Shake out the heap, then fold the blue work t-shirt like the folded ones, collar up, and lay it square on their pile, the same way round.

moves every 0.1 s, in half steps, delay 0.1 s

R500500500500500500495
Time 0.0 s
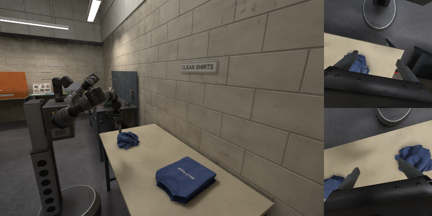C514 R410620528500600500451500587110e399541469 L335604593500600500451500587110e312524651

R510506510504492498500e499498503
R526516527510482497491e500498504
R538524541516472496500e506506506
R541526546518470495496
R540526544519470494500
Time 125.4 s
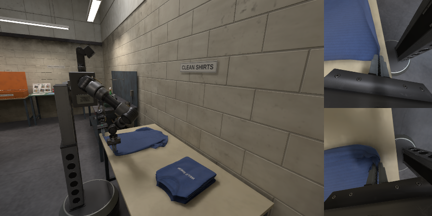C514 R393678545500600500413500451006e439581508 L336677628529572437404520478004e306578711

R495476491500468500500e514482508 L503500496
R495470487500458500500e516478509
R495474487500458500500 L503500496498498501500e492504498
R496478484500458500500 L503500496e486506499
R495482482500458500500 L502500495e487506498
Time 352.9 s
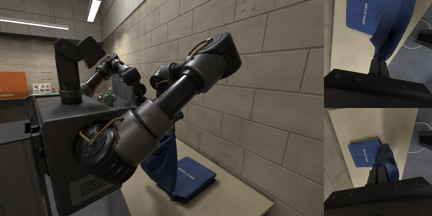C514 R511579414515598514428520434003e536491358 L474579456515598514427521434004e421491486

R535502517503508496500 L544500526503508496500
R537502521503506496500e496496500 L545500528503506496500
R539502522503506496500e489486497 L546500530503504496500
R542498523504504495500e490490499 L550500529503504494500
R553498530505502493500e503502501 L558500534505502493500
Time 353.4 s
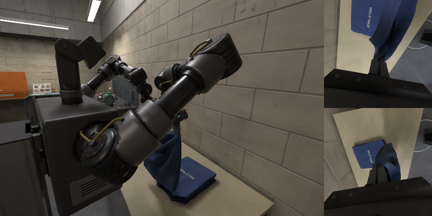C514 R520579419518597515424524439003e536491358 L485579463518597515424523439004e425494486

R564498538505500493500 L568500540505502493500
R573500542505500493500 L576500543505500493500
R577502545506500494500 L577500545506500494500
R576502543506500494500 L573500542506500494500
R576500543506500494500 L571498543505500493500
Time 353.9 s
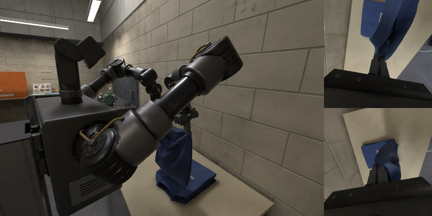C514 R536579428523596518425529440003e539495360 L502579472523596518425529441004e433498484

R573498542505500493500e502514517 L570498541505498493500
R571498543505500493500e503518521 L569500542505498493500
R568500545505500493500e504522523 L570502544505500493500
R565502544505500493500 L568502545505500493500
R563504545505500493500 L565504544
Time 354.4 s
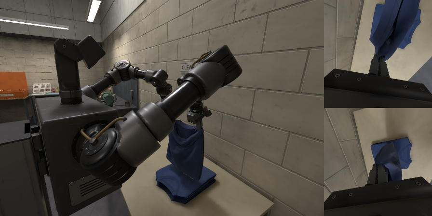C514 R554579439527594522427535442003e540500365 L519579483527594522427535442004e442503480

R562506546506500494500 L561504544506500494500
R558508548506500494500 L559508545505500493500
R558508548505500493500 L558508548505500493500
R556508549505500493500 L556508549505500493500
R556508549505500493500 L556508549505500493500
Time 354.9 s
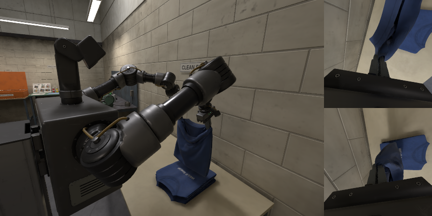C514 R569581450531592525428540443003e539507374 L534581494531592525428540443004e452510474

R553508546505500493500 L555510545505500493500
R548508542505500493500 L550508541507500492500
R539506533506500494500 L541506532
R529504528 L532504526
R526502522503500496500 L528504521503498496500
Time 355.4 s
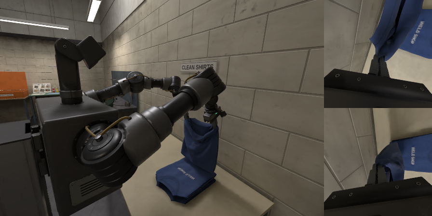C514 R581583460535589528430545445003e536514382 L546584504535589528430545445004e461521466

R522504520 L524504519
R515502515 L517502514
L508500507502500499500
R500498500
hold
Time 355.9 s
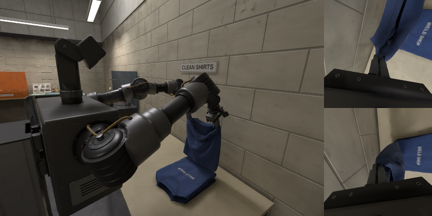C514 R585585464536589529431546445003e534517386 L550585508536589529431546445004e466527461

R499496498502500499500
hold
L500498500
hold
hold
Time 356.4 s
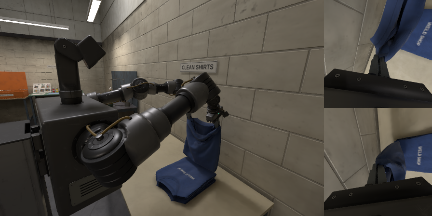C514 R585584463537588529431547445003e535517386 L550584507536588529431547445004e465527462

hold
R500498500
hold
hold
hold
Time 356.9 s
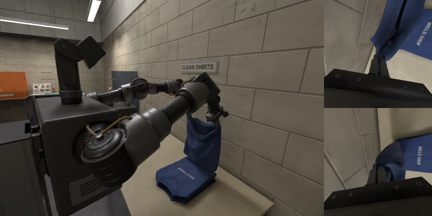C514 R585584464537588529431547445003e535517386 L550584507536588529431547445004e466527462

hold
hold
hold
hold
hold
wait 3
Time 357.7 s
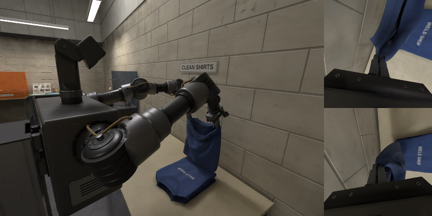C514 R585584464537588529431547445003e535517386 L550584507536588529431547445004e466527462

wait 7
R507508505501500497500 L509508504503500496500
R516518509504500495500 L516516509504500495500
R520526512505500493500 L519526510505500493500
R518530508505500493500e518530495 L516528509505500493500
R508532502505500493500e521526493 L509532504505500493500
R500532500e518520488 L503532501504500495500
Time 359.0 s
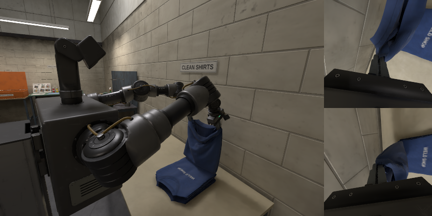C514 R589589465540586532433551446003e537523386 L553589509540586532433551446004e466531463

R495532498504500495500e516512487 L499532498504500495500
R493534495 L494534497504500495500
R484538488504500495500 L483538489504500495500
R472538479504500495500 L472538479503500496500e459490559
R460534469504500495500 L460534469503500496500
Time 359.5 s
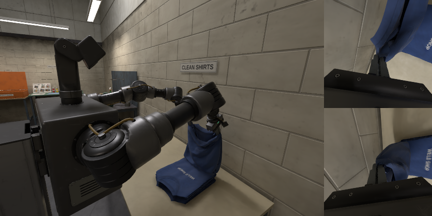C514 R587598464543583534435555448003e542526381 L552598508543583535435555448004e460530473

R454528466503500496500 L453528464503500496500
R451528465503500496500 L452528462503502496500
R453530464 L453530464
R456536465504500498500 L454536466501500497500
R457538467504500498500e514508483 L457538467503500496500
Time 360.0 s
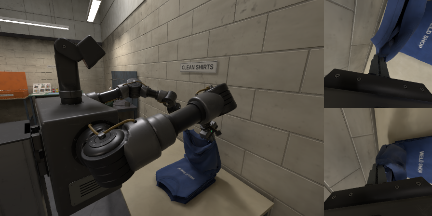C514 R576606456546581536436558450003e547526374 L541606500546581536436558450004e451528484

R458542468503500496500e509508488 L458542468504500495500
R458544468503500496500 L458544468504500495500
R458548468503500496500 L456548469503500496500
R459550470503500496500 L459550470503500496500
R460550472503500496500 L461550471503500496500
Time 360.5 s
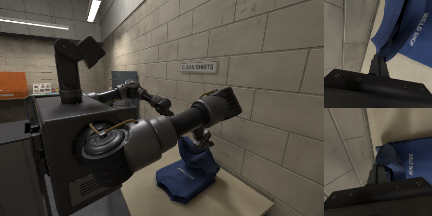C514 R565617448548579538438562451003e550530372 L530617492549579538438562451004e448532489

R460550472503500496500 L461550471503500496500
R460550472504500495500e498526513 L460550472503500496500
R460550469504500495500e497530515 L460550472504500495500
R461548471503500494500 L460550472
R461550471 L461550471504500495500
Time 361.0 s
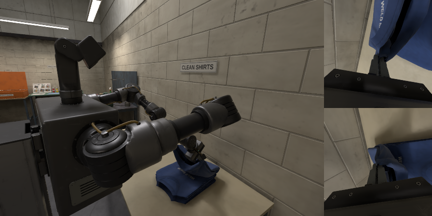C514 R556629441551576541440565453003e550538375 L521629485551576540441565453004e448539490

R461552471503500496500 L461550471
R460552472503500496500e494554515 L461552471504500495500
R461550474504500495500e495568507 L462552473504500495500
R462550473504500495500e494566510 L461550471504500495500
R461552471504500495500e486558519 L461550471504500495500e502562499
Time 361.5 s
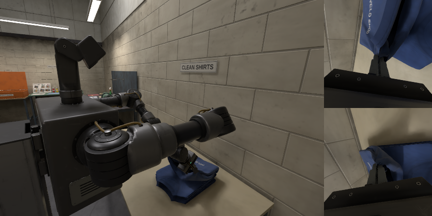C514 R546641435553573542442568455003e549551378 L511642478554573542443569455004e450549489

R462550473503500494500 L462550473504498495500e497572499
R463550475503500494500 L464552476504498495500
R467546477 L467548477504500495500
R472544479503500496500 L471544480
R476540481 L476538481503500496500e495550498
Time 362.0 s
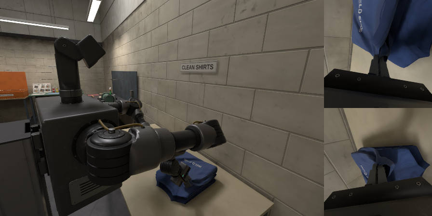C514 R537654428556570544445571457003e543564383 L503654472556569545445572457004e450564488

R477538483503500496500e472536524 L480536484e485558501
R479534486e472530524 L479534486e483552502
R487520493e480516518 L484522493
Re493510504
R501500497
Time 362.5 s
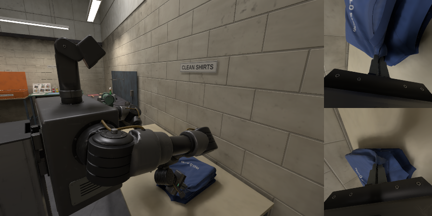C514 R533661425557568545447573457003e539571387 L498661469557568545447573457004e447573488

R501500497
hold
hold
L498500501
L499502503
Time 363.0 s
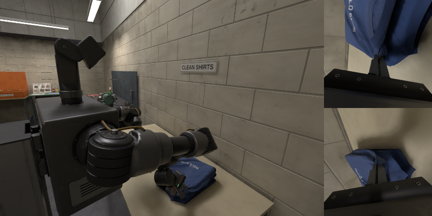C514 R533661425557568545447573457003e539571387 L498661469557568545446573457004e447573488

hold
hold
hold
R496506497 L496506497
R492514493 L492514493
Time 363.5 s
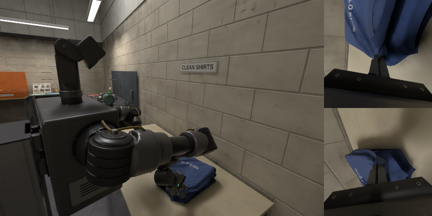C514 R533661425557568545447573457003e539571387 L498662469557568545447573457004e447573488

R489520492 L490520490
R491518491 L489518492
R493512495 L493512495
L495506496500500500500
L496504497
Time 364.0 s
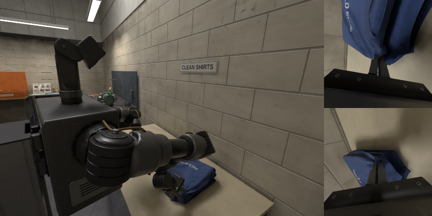C514 R531665424558568546447573458003e537575387 L496665468558568546447574458004e447576487

hold
hold
R500498500500500500510 L501500502499500503510
R504494503500500500521 L504496503499500503520
R505492504 L506492506
R505494504499500503511 L506492506498500501520
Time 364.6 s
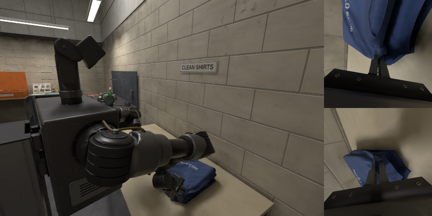C514 R532663424558567546448574458022e537574387 L497664468558567546447574458013e447575487

L502498504
R499500498 L497502499
R489500492496500505500 L489502492496500505500
R480502484495500507500e496496505 L480502484495500507500
R472500479493500508500e489488517 L472502479494500510500
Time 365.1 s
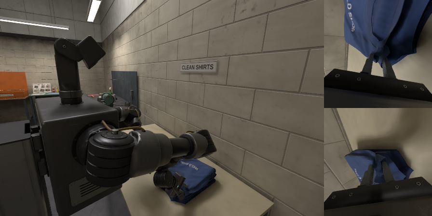C514 R531663424557569545446572457026e538573387 L497663468557569545446572457026e447575488

R470500478493500508505e482482526 L470500475492500511505
R469498476491500512500e489476517 L469498476491500512500
R471494477489500513508e498468513 L468494474489500513508
R470486475486500517500e506460503 L470486475486500517500e511472499
R469474476485500518503 L472476474486500519503e523444496
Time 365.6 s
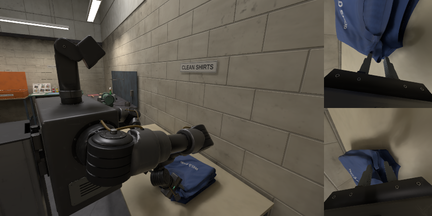C514 R524662418550577540440564452034e536566391 L489662462550577539440564452034e447575488

R472458479486500519500e517438493 L475460479487500518500e531414494
R479444482486500517503e512416498 L479444482486500517503e528398496
R484436488486500517500e516406491 L483434486486500517500e513400502
R488428491486500517500e520408482 L488428491486500517500
R493420495486500517500 L491420496487500518500e492402511
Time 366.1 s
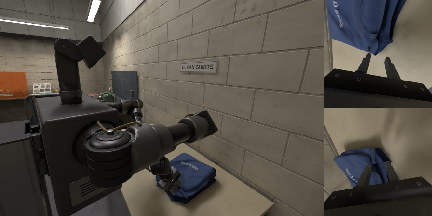C514 R519650414538588530432548445040e540548389 L484651458538588530431548446040e451553488

R494410497486500517504 L496410497487500518504e484380509
R496404497487502518500 L497402495486500519500
R498404496487502518500 L497402495486500517500
R499402498488500516500 L498400496487500514500
R498402501489498513500 L500402500489500513500
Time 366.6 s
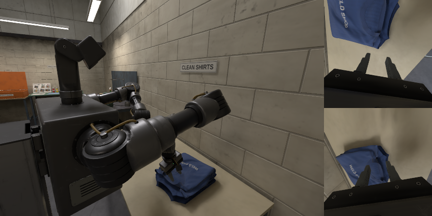C514 R518628412525595520425532441044e545525377 L483629457525595520426532441044e445528490

R499402503489500513500 L501402502489500513500
R501408502491500512500e496424452 L501408502491500512500
R501440502493500508500 L502438499493500508500
R502474499 L502474499
hold
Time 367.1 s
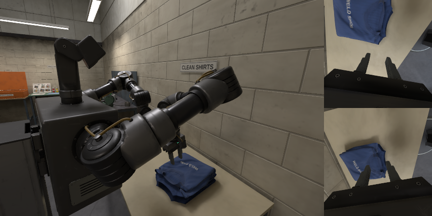C514 R517609413516598513424521439044e545511368 L482609457517598513423521439044e438515491

hold
hold
hold
hold
L498500496
